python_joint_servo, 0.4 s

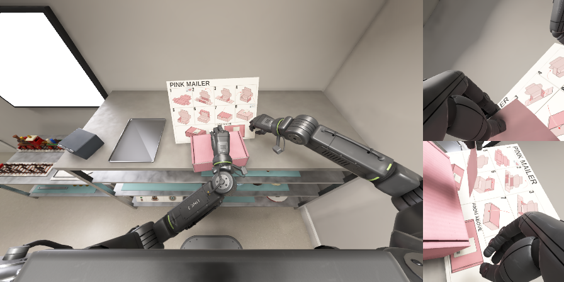R joints 45 61 -56 117 48 -40 3, 538 -189 1003, 41 0 -91, 61 74 27, 7, tips 13 31 103, 18 50 105, 3 51 105, -11 53 102, -24 54 92. L joints 10 2 -55 108 -81 -61 65, 495 -37 1043, 90 13 -42, -43 5 -90, 0, tips 13 -34 104, 17 -42 106, 3 -44 104, -10 -41 102, -23 -40 92. Torso joints 789. Base. Head 0 52. Camera 129 -3 1453, 62 0 -79, 0 -100 0
right.servo_j([0.784, 1.072, -0.980, 2.038, 0.843, -0.694, 0.061])
right.gripper.move(0.007)
right.move_thumb(0.013, 0.031, 0.103)
right.move_index(0.018, 0.050, 0.105)
right.move_middle(0.003, 0.051, 0.105)
right.move_ring(-0.011, 0.053, 0.102)
right.move_little(-0.024, 0.054, 0.092)
left.servo_j([0.183, 0.033, -0.968, 1.883, -1.420, -1.066, 1.140])
left.gripper.move(0.000)
left.move_thumb(0.013, -0.034, 0.104)
left.move_index(0.017, -0.042, 0.106)
left.move_middle(0.003, -0.044, 0.104)
left.move_ring(-0.010, -0.041, 0.102)
left.move_little(-0.023, -0.040, 0.092)
torso.move(0.789)
base.move(0.000, 0.000, 0.000)
head.move(0.001, 0.902)

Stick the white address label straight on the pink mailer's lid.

right.servo_j([0.961, 1.049, -1.069, 1.845, 1.441, -0.739, -0.623])
right.gripper.move(0.012)
right.move_thumb(0.013, 0.027, 0.104)
right.move_index(0.018, 0.052, 0.105)
right.move_middle(0.003, 0.051, 0.106)
right.move_ring(-0.011, 0.052, 0.102)
right.move_little(-0.023, 0.054, 0.092)
left.servo_j([0.195, -0.010, -0.996, 1.767, -1.482, -1.077, 1.226])
left.move_thumb(0.014, -0.042, 0.101)
left.move_index(0.017, -0.035, 0.103)
left.move_middle(0.004, -0.040, 0.102)
left.move_ring(-0.010, -0.040, 0.101)
